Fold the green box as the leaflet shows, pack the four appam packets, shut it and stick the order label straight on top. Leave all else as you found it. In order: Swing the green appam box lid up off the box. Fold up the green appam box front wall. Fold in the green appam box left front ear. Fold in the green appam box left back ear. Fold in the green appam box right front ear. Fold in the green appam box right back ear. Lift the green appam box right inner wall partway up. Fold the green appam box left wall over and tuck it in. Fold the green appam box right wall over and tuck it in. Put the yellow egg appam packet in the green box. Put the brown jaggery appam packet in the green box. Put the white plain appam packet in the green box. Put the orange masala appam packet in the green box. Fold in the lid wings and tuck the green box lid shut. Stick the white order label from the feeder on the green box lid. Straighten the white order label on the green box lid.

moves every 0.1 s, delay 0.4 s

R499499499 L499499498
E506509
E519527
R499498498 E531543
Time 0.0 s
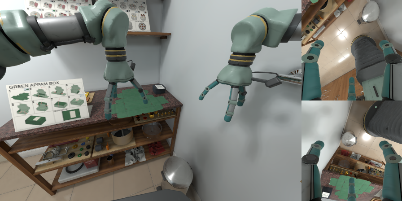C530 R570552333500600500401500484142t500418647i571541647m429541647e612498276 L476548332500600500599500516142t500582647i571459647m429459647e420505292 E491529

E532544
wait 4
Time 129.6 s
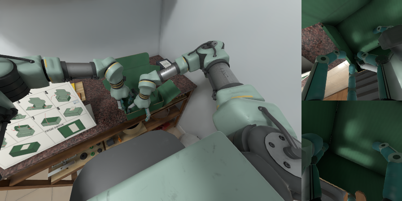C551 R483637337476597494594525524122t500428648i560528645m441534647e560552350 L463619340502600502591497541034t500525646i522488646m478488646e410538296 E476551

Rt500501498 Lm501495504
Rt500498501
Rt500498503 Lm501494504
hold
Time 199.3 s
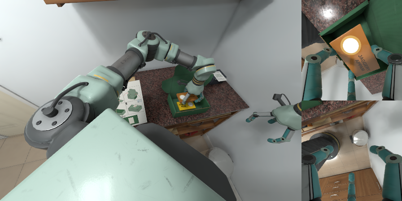C556 R633615292501600500583500445101t500441647i551529647m449529646e634534224 L564635346499600499481500598086t500560646i539475647m460475647e495553353 E537555

hold
L498515501
L498532501
L498546500
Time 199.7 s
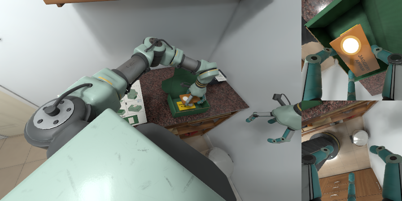C556 R632615292501600500583500445101t500441647i551529647m449529646e633534224 L569639347500600500482500598086t500560646i539475647m460475647e501558350 E537555

L498548500
L498541500
L498531500
L498518499
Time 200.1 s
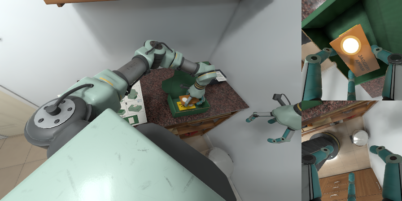C556 R633615292500600500583500445101t500441647i551529647m449529646e633534224 L569644347500600500482500598086t500560646i539475647m460475647e501560349 E537555

hold
Li496514498
hold
hold
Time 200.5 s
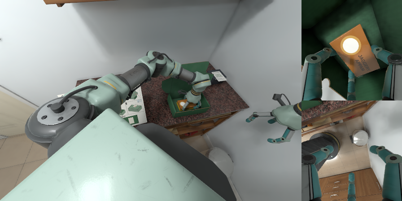C556 R632615292501600500583500445101t500441647i551529647m449529646e633534224 L569657347500600500482500598086t500560646i539475647m460475647e503570347 E537555

hold
hold
L497499500
hold
hold
L497499500
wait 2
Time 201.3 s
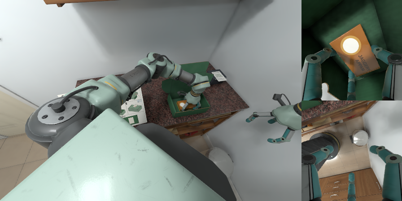C556 R633615292500600500583500445101t500441647i551529647m449529646e634534224 L569659347500600500482500598086t500560646i539475647m459476647e503571346 E537555

hold
L498498500t500485500i495507499m502509499
Lt500495500i499504500m501503500
Lt500501500i501500500m499500500
L499493499t500502500i503500500m498499500
L499471499t500503500i504499500m497499500
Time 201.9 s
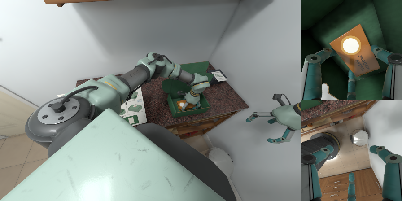C556 R633615292500600500583500445101t500441647i551529647m449529646e634534224 L568659347500600500482500598086t500560646i539475646m459476647e503571346 E537555

L498445498500500500500t500503500i505499500m496498500
L491425495t500509500i518492500m484492500
L482419490t500509500i518492500m484492500
L471420484t500504500
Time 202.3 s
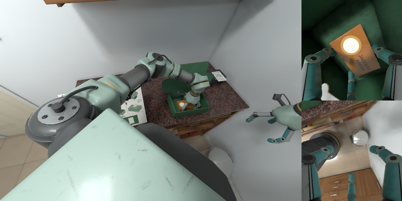C556 R632615292500600500583500445101t500441647i551529647m449529646e634534224 L568658347500600500482500598090t500563646i540474646m458474647e503571346 E537555

L463423480t500498500i505498499e467447515
L458425477i501500500e464446512
L455426477
L452429482
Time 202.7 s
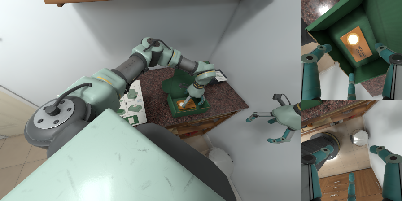C556 R632615292500600500583500445101t500441647i551529647m449529646e633534224 L565637346501600501482499598119t500572646i556467647m443467647e499558351 E537555

L447434492
L442449513499499501500
L438466533
L437482549
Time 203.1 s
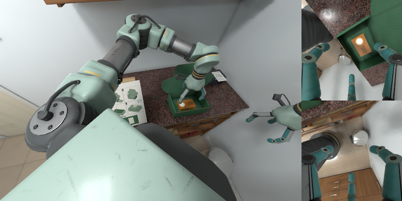C556 R633615292500600500583500445101t500441647i551529647m449529646e634534224 L554614339501600501482499598121t500569646i559466647m441466647e488541355 E537555

L438491558
L439495562
L439497563
L439498562
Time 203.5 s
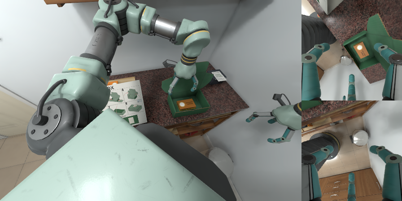C556 R633615292500600500583500445101t500441647i551529647m449529646e634534224 L536599344501600501481500598121t500569646i559466647m441466647e470530358 E537555

L437500560
L433506551501499500500
L429515540
L425526523
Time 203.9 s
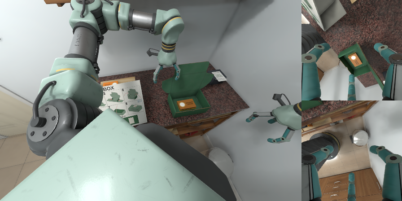C556 R633615292501600500583500445101t500441647i551529647m449529646e634534224 L518597363500600500481501598121t500569646i559466647m441466647e450530357 E537555

L424535508
L424541497
L425542492500499501500
L426543490
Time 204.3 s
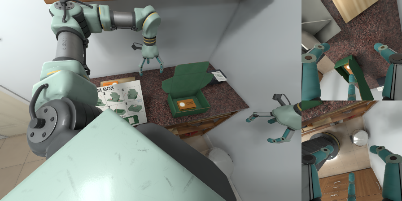C556 R633615292501600500583500445101t500441647i551529647m449529646e634534224 L497600379501600500480500598121t500569646i559466647m441466647e433533354 E537555

L426543490
L426543490
L425543489
L425542488
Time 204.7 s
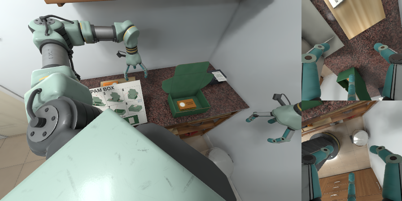C556 R633614292501600500583500445101t500441647i551529647m449529646e634534224 L474613379500600500480500598121t500569646i559466647m441466647e414541347 E537555

L424541487501499500500
L424541487
L426541487
L438545489
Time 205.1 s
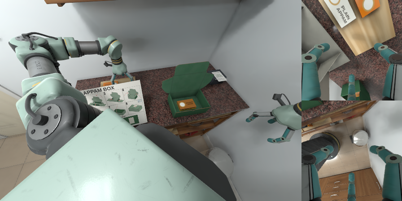C556 R633614292501600500583500445101t500441647i551529647m449529646e634534224 L451627377500600500479500598121t500569646i559466647m441466647e398549336 E537555

L452546491
L471535494
hold
L494506498
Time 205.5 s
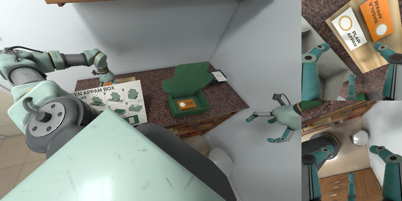C556 R633614292501600500583500445101t500441647i551529647m449529646e635534224 L428640373501600500479500598121t500569646i559466647m441466647e387554323 E537555

hold
L499499498
hold
hold
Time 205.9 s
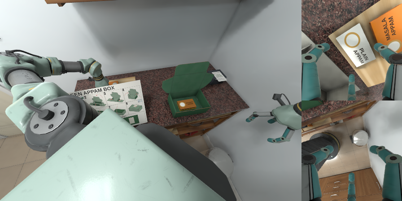C556 R633615292501600500583499445101t500441647i551529647m449529646e635534224 L418651372500600500479500598121t500569646i559466647m441466647e386555320 E537555

L500506500500499500500
L500514501
L500519500
L500519499500499500500
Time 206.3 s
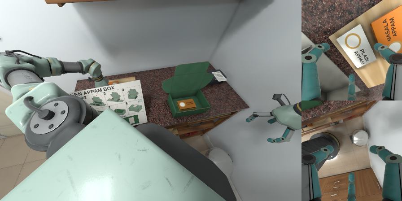C556 R633614292501600500583500445101t500441647i551529647m449529646e635534225 L417651372500600500479500598121t500569646i559466647m441466647e385555320 E537555

L500516498
L500513497
L501508497
hold
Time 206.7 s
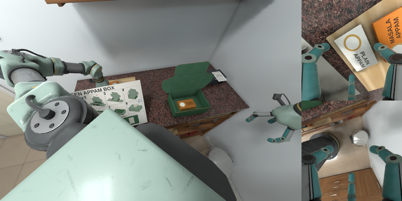C556 R633614292501600500583499445101t500441647i551529647m449529646e634534225 L418656372500600500478500597121t500569646i559466647m441466647e387555323 E537555

hold
hold
hold
L500500499t500495500i496502500m504502500
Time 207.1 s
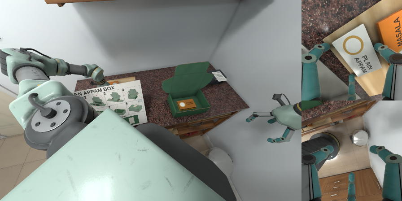C556 R633615292501600500583499445101t500441647i551529647m449529646e634534224 L417660372500600500477500597121t500569646i559466647m441466647e389555325 E537555

L500500500
L500499501t500495500i495502500
Li495503500m505503500
L499499501i495503500m505503500
Lt500502500i494503500m505503500
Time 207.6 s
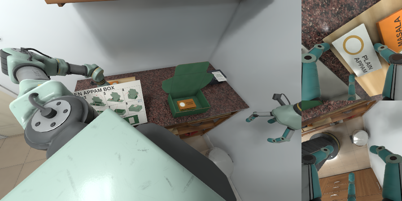C556 R633615292501600500583500445101t500441647i551529647m449529646e634534225 L417660372500600500477500597119t500566646i559466646m441466647e389555326 E537555

Li494503501m505503501
Li494504501m506503501
Lt500502501i494504501m505503501
Lt500501500m505503500
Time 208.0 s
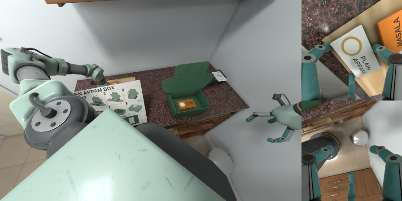C556 R633615292501600500583500445101t500441647i551529647m449529646e634534225 L417660372500600500477500597111t500563646i555468646m445468646e390555326 E537555

Li495503500
L500499500i495503500m504503500
L501494499m505503500
L502486499i495503500
L511467500i495503500m505503500
L522449502i495503500m505503500
L541441504i495503500m505503500
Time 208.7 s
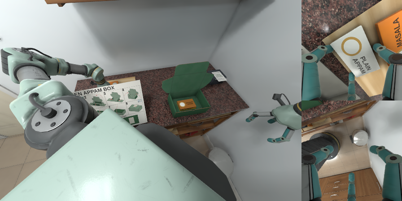C556 R633615292501600500583500445101t500441647i551529647m449529646e634534225 L417660373500600500477500597105t500566646i550471646m450471646e390555326 E537555

L556443505i495503500m505503500
L568448507i496503500m504503500
L573451508i496502500m504502500
L574452507499501500500i496502500m504502500
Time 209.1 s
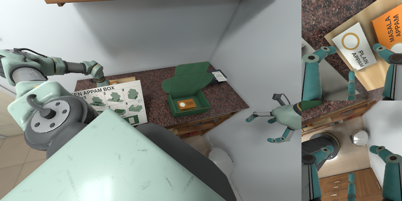C556 R633614292501600500583499445101t500441647i551529647m449529646e635534224 L420653373500600500477500597096t500567646i544475646m456474646e387555323 E537555

L574451506i496502500m504502500
L573450505500501500500i496502500m504502500
L573450503i496502500m504502500
L573449503500501500500i496502500m504502500
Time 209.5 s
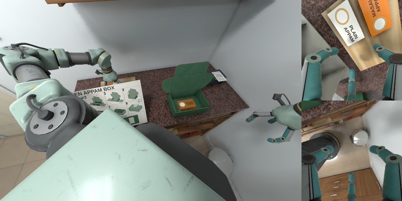C556 R633615292501600500583500445101t500441647i551529647m449529646e634534225 L439636375500600500477500597088t500567646i539478646m461478646e391553328 E537555

L573449502i496502500m504502500
L573449502i496502500m504503500
L573450499500501500500i496502500m504503500
L573455490i496502500m504502500
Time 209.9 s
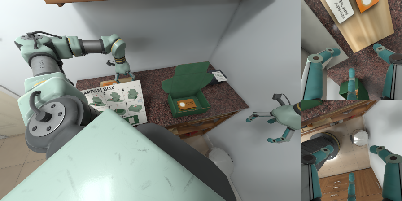C556 R633615292501600500583499445101t500441647i551529647m449529646e634534224 L461621378500600500478500598082t500567646i535480646m465480646e403549339 E537555

L571462477i496502500m504502500
L565476459500501500500i496502500m504502500
L558489443i497502500m504502500
L552500432500501500500i497502500m504502500
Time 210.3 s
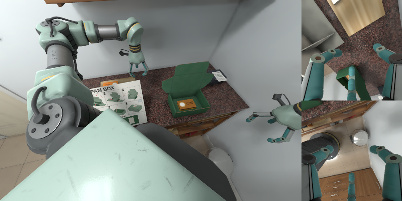C556 R633615292501600500583499445101t500441647i551529647m449529646e634534224 L484606379500600500479500598075t500567646i530482646m470483646e419542350 E537555

L549507428i497502500m504502500
L551514432500501499500i497502500m504502500
L555522441i497502500m504502500
L560533459i497502500m504502500
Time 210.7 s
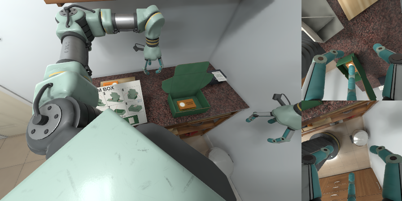C556 R633615292501600500583500445101t500441647i551529647m449529646e634534224 L505597369500600500480500598068t500567646i526485646m474485646e435537355 E537555

L563544478i497502500m504503500
L565551493499501500500i497502500m504503500
L565554502i496502500m504503500
L565555506i496502500m504502500
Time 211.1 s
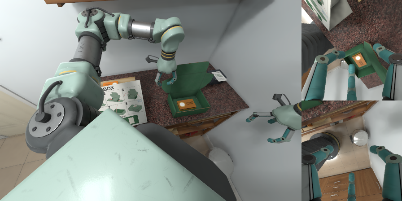C556 R633614292501600500583500445101t500441647i551529647m449529646e634534224 L521601349500600501481499598062t500567646i522487646m479487646e452539359 E537555

L565556508i496502500m504502500
L564557509i496502500m504502500
L561554509i496502500m504503500
L544539507i496502500m504503500
